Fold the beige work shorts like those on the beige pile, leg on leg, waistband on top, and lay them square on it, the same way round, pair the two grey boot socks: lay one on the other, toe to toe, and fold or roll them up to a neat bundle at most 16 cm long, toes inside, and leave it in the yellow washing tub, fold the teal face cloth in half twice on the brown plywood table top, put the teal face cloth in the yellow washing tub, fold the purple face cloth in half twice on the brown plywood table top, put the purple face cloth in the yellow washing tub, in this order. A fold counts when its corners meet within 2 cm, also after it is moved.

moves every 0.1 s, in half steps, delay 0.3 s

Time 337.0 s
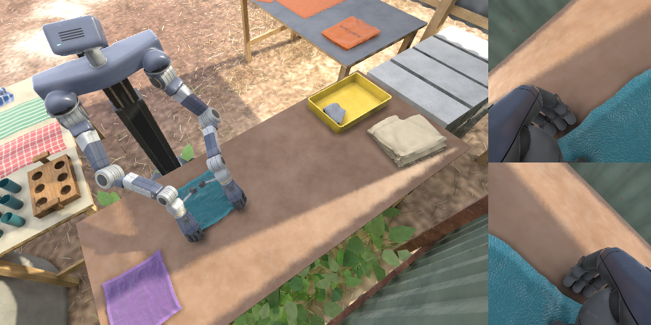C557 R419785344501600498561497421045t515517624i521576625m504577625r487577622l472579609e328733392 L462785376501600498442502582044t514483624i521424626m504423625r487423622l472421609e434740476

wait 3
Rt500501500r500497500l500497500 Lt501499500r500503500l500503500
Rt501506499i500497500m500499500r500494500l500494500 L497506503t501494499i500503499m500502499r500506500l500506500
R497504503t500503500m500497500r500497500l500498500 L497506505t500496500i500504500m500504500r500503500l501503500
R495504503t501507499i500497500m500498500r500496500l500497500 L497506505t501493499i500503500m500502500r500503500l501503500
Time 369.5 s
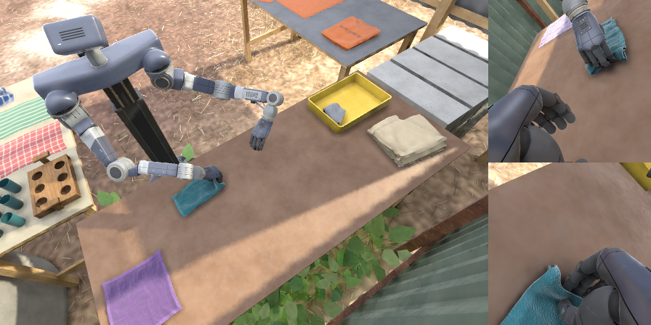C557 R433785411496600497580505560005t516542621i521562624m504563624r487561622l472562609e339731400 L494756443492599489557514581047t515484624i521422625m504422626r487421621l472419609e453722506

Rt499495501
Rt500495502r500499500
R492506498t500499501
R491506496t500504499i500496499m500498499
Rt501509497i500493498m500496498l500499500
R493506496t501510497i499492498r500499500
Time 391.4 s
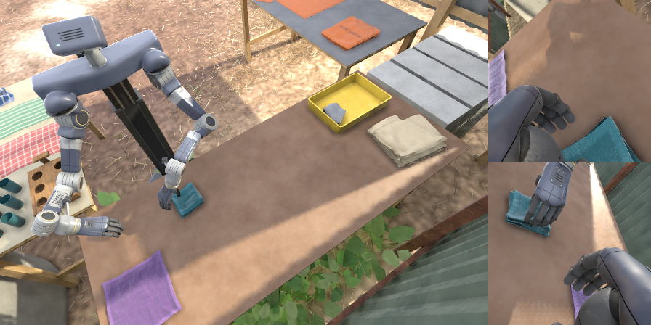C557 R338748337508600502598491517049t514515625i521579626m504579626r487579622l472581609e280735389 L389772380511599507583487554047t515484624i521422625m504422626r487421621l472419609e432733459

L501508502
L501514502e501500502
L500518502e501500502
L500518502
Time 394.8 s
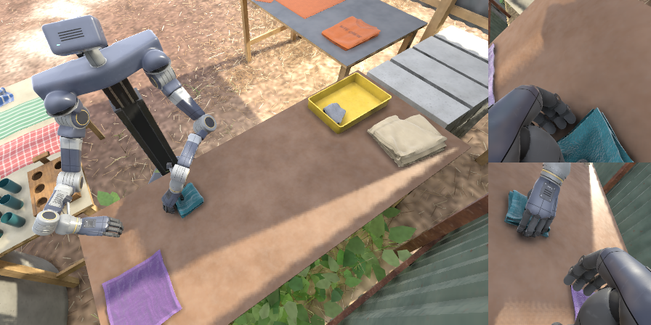C557 R338748337508600502598491517049t514515625i521579626m504579626r487579622l472581609e281735389 L389784380510599506583489554047t515485624i521423626m504421625r487421621l472419609e430737462

L506504508503500497500t501481496i500511498m500505499r500503500l500502500
L506504508503500497500t501487498i500508499m500505500r500503500l500503500
L507502506501500496500t501487498i500508499m500506500r500505500l500504500
L507504506501500496500t501491498i500507499m500506500r500505500l500505500
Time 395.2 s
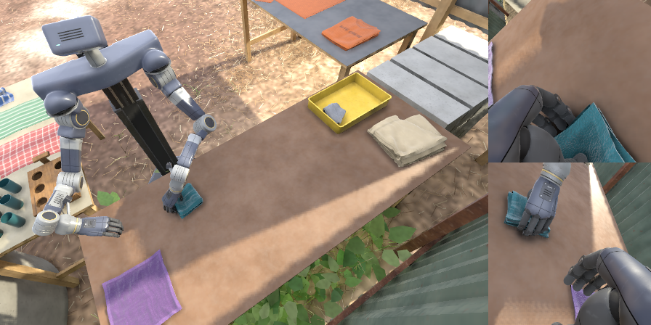C557 R338748337508600502598491517049t514515625i521579626m504579626r487579622l472581609e281735389 L390785380511599507583487554034t515476623i521428625m504424624r487427621l472426609e430736461

L504504507m500505500r500505500l500505500
L504504507502502499500t500496499i500504500m500504500r500505500l500505500
L505506505503502497500t500500501i500501500m500502500l500504500
L505506505t500498500i500503500m500502500r500503500l500503500
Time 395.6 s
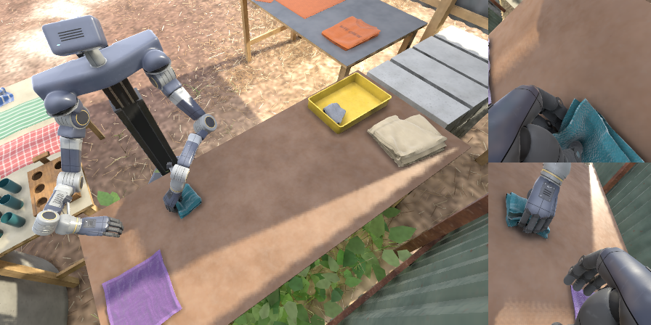C557 R338748337508600502598491517049t514515625i521579626m504579626r487579622l472581609e281735389 L391785381513599508583485554013t516463621i521437623m504432624r487433621l472430609e430736462

L506506508503500497500t500500501r500503500l500503500
L508508508t500494499i499506499m500503500
L508508508503500497500m500503500r500502500
Lt500496499m500503500r500502500l500502500
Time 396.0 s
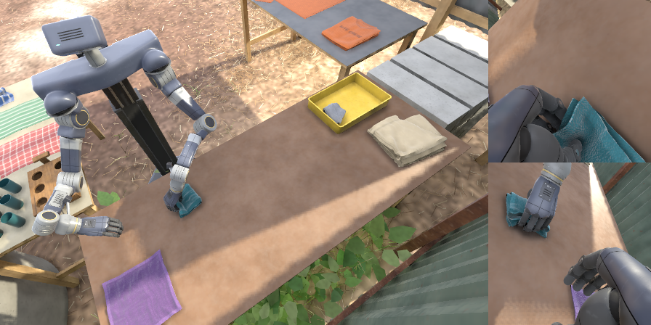C557 R338748337509600502598491517049t514515625i521579626m504579626r487579622l472581609e281735389 L392785381515599509583483553010t516462621i521438624m504434624r487437621l472435609e430736461

L504508507t500499500i500504500r500502500
Lt500502501i500503500m500501500r500502500l500502500
Lt500503501i500502500r500502500
L505508505t499503501r500502500l501502500
Lt499504501i501500500
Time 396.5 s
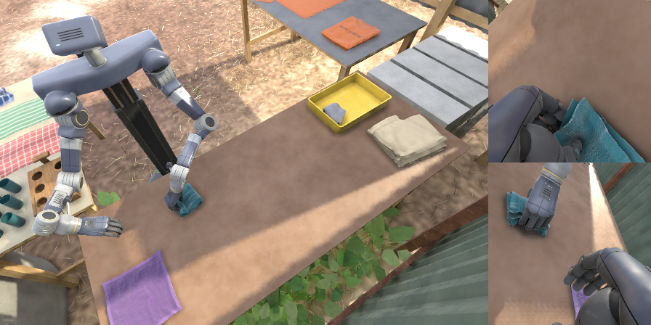C557 R338748337509600502598491517049t514515625i521579626m504579626r487579622l472581609e281735389 L392785382516598510583481553009t516463622i520440625m504436625r487441621l472439609e431735461

hold
Lt499504501
hold
Li500499501
Lt500501501i500500501
L504508507t500495499i500503499m500502500
L506508508t501488496i499507498m500504499
L506508508t502485495i499508497m500505499r500501500
L506506508
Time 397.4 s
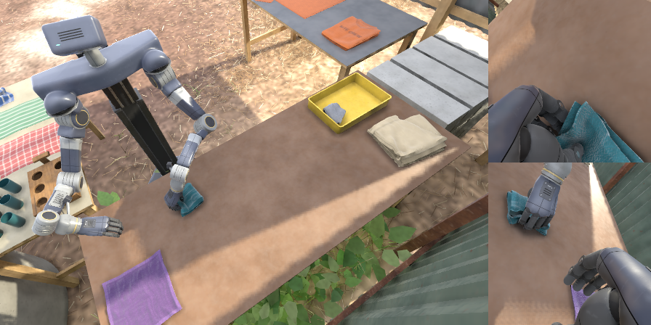C557 R338748337509600502598491517049t514515625i521579626m504579626r487579622l472581609e281735389 L393785382516598510582481553012t515466623i521440625m504437625r487442621l473441609e431735461

Lt501487496i500508498l500501500
L504508507i500509497m500504498r500501500
Lt501487495m500505498r500502500l500501500
Li500510497l500501500
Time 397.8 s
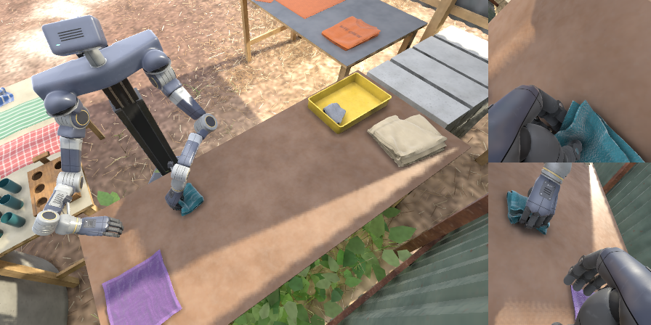C557 R338748337508600502598491517049t514515625i521579626m504579626r487579622l472581609e281735389 L394785382516598510582481553006t516461622i520441625m504439625r487443622l473441609e431735462

hold
hold
Ll500501500
Lr500501500
Lt501487495
Lm501505498
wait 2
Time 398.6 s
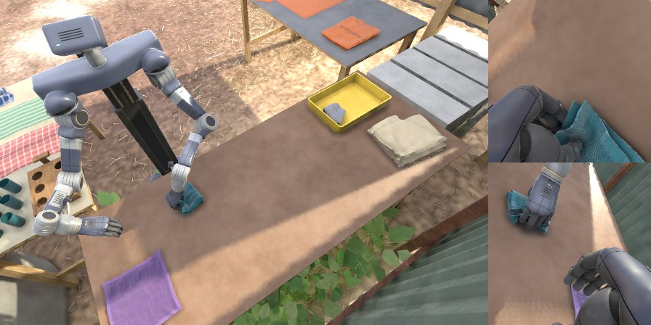C557 R338748337508600502598491517049t514515625i521579626m504579626r487579622l472581609e281735389 L394785383516598510582481553005t516461622i521441625m504440624r487444622l473443609e431736462

L503502507
L503496507m500504499
L504488507
L504480507t501486495
L503476505i499510496m500504498r500501500
L501474502l500501500
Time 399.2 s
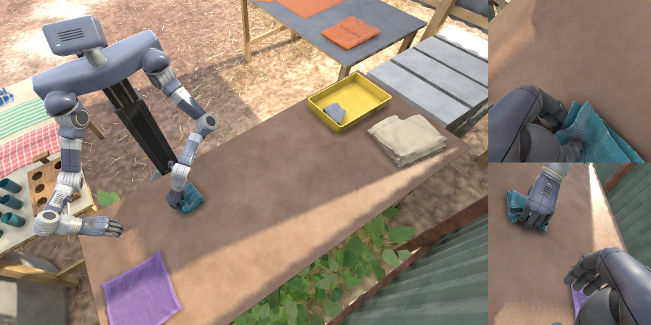C557 R338748337508600502598491517049t514515625i521579626m504579626r487579622l472581609e281735389 L394784383517598511582480553005t516461622i521441625m504440625r487444622l473443609e431735462

L503474505i499511496
L503476505
L503480503
L501486502
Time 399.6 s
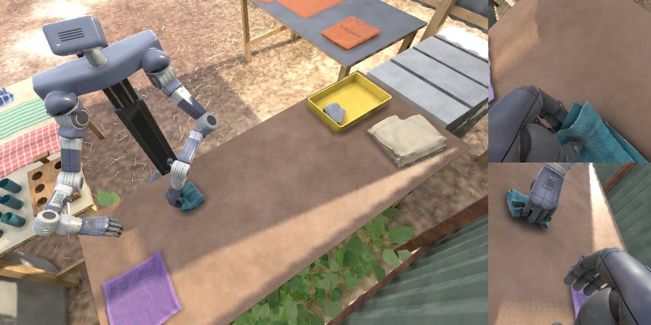C557 R338748337508600502598491517049t514515625i521579626m504579626r487579622l472581609e281735389 L395779384517598511582480553005t516461622i521441625m504441625r487445622l473444609e432734462

L500492502
hold
hold
hold
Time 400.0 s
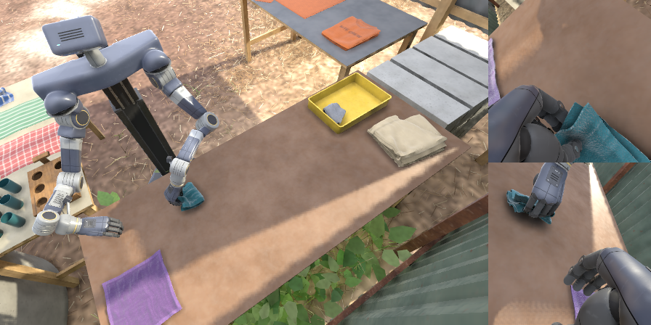C557 R338748337508600502598491517049t514515625i521579626m504579626r487579622l472581609e281735389 L395775384517598511582480553005t516461622i521441625m504441625r487445622l473444609e433733462

L503494505
L505488505
L509480506
L510474509
L512470509
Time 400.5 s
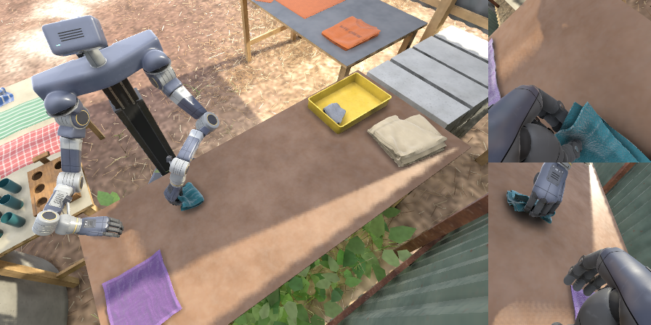C557 R338748337508600502598491517049t514515625i521579626m504579626r487579622l472581609e281735389 L396775384517598511582480553005t516461622i521441625m504441625r487445622l473444609e434733462

L512468509
L514468510
L514468510e515484499
L512470509
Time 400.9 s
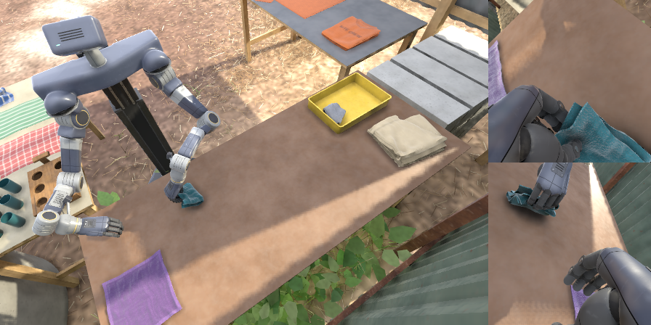C557 R338748337508600502598491517049t514515625i521579626m504579626r487579622l472581609e281735389 L398768385516598510582480553005t516461622i521441625m504441625r487445622l473444609e436731462

L512470509
L512468509
L510470509
L508478508
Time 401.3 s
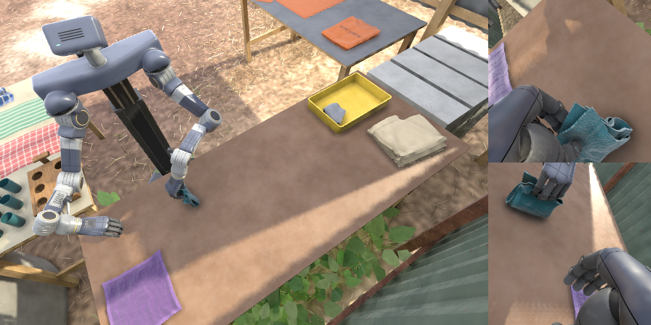C557 R338748337508600502598491517049t514515625i521579626m504579626r487579622l472581609e281735389 L401762387517598510582480553005t516461622i521441625m504441625r487445622l473444609e438729462

L507486506
hold
hold
hold
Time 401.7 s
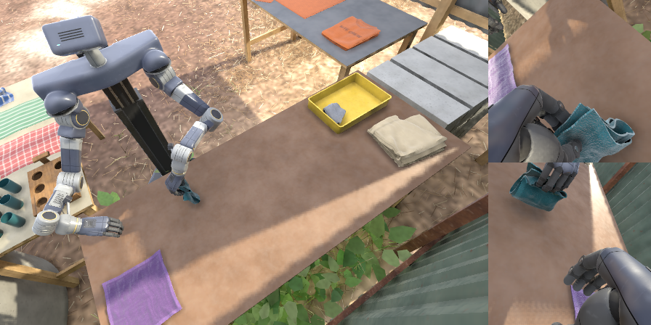C557 R338748337508600502598491517049t514515625i521579626m504579626r487579622l472581609e281735389 L403757388516598510582480553005t516461622i521441625m504441625r487445622l473444609e440727462

R500496502 L500496502
R500484502e499484498 L500484502e502484499
R500468502e499466498 L500468502e502466499
R499454504e499456498 L499454504e500456498
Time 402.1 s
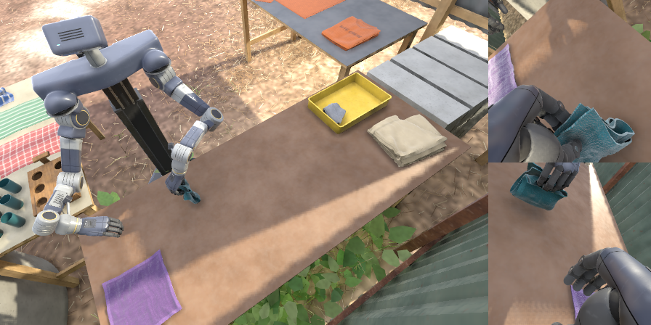C557 R338748337508600502598491517049t514515625i521579626m504579626r487579622l472581609e281735389 L403757388517598511582480553005t516461622i521441625m504441625r487445622l473444609e440727462

R501446504e501454496 L499448504e501454496
R501450504e501456496 L500452502e501456496
R501458502e502458499 L501460502e500460498
R500462502e502460500 L501462502e498462500
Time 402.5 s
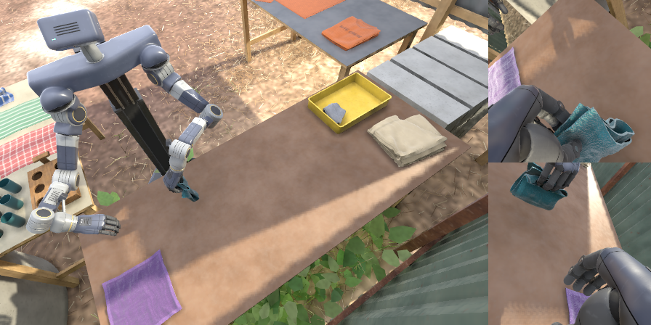C557 R338741337508600502598491517049t514515625i521579626m504579626r487579622l472581609e280729389 L403749388517598511582480553005t516461622i521441625m504440625r487445622l473444609e440721462

R500466502e501462502 L501464502e498462501
R499476504e501468504 L500476502e498468501
hold
hold
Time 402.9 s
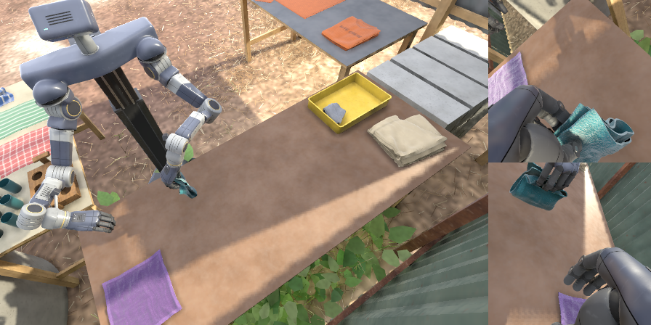C557 R338730337508600502598491517049t514515625i521579626m504579626r487579622l472581609e280718389 L403739388517598511583480553005t516461622i521441625m504440625r487445622l473444609e440710462

hold
hold
hold
hold
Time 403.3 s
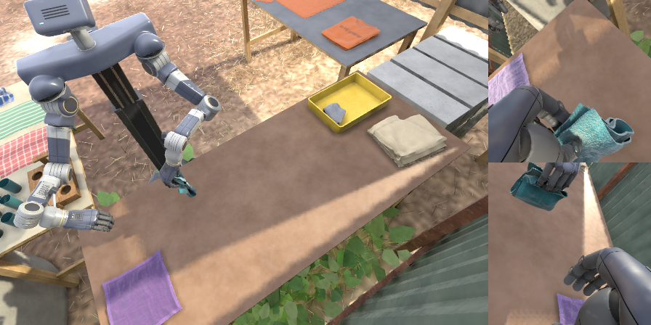C557 R338730337508600502598491517049t514515625i521579626m504579626r487579622l472581609e280716389 L403738388517598511582480553005t516461622i521441625m504440625r487445622l473444609e440708463

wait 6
B500502500
B500507500
B500512500
B500517500
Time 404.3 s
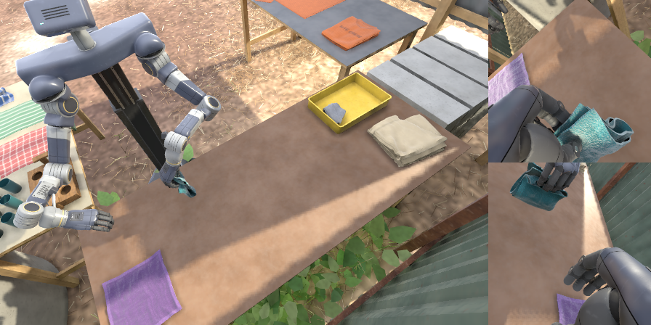C557 R338729337509600502598491517049t514515625i521579626m504579626r487579622l472581609e280716389 L403738388517598511582480553005t516461622i521441625m504440625r487445622l473444609e440708463

B499522500
B499527500
B499531500
B500535500
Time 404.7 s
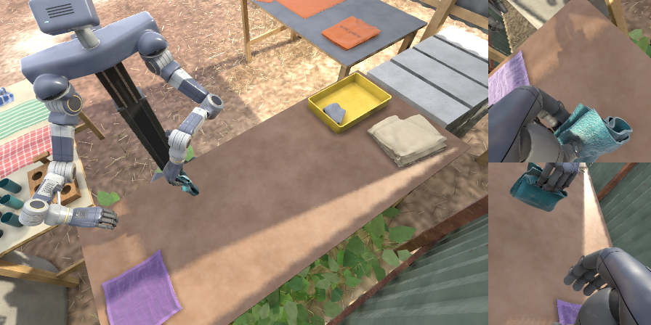C557 R344729341509600502598491517049t514515625i521579626m504579626r487579622l472581609e286716393 L409738392517598511582480553005t516461622i521441625m504440625r487445622l473444609e446708467

B499539500
B499543500
B499547500
B499551500
